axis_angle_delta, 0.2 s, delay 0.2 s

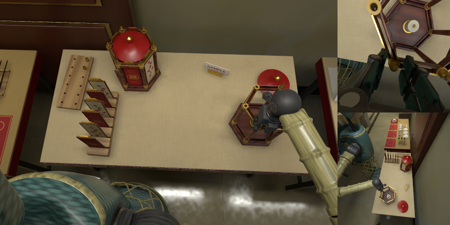R 521 -535 267, 1 0 -100, 6 -100 0, 32. Base. Camera 156 -255 1252, 33 8 -94, 19 -98 -1

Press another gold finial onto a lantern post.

position: 1.0 4.3 3.8; rotation: 0.59 -0.79 -0.16 0.1
